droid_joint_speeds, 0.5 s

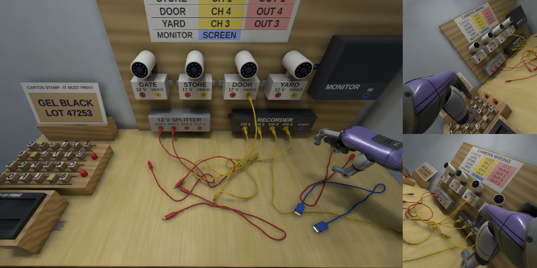R joints 60 103 -56 125 123 -2 -38, 457 -315 182, 39 21 -90, 79 42 44, 38, tips 15 11 114, 15 83 115, 6 44 74, -10 40 66. L joints -25 57 67 113 108 -55 -37, 382 459 222, 35 -14 -93, -86 35 -38, 17, tips 15 -24 124, 16 -69 125, 6 -43 74, -10 -40 66. Torso joints 408. Base. Head 0 43. Camera 178 -1 514, 74 0 -68, 0 -100 0

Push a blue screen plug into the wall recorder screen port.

[-0.04, 0.00, 0.03, 0.00, 0.00, 0.01, 0.01, 0.61, 0.000, 0.000, 0.000, 0.000, 0.000, 0.000, 0.000, 0.000, 0.000, 0.000, 0.000, 0.000, 0.00, 0.00, 0.00, -0.01, 0.00, 0.00, 0.00, 0.82, 0.000, 0.000, 0.000, 0.000, 0.000, 0.000, 0.000, 0.000, 0.000, 0.000, 0.000, 0.000, 0.000, 0.001, -0.052, 0.006, 0.00, 0.00]
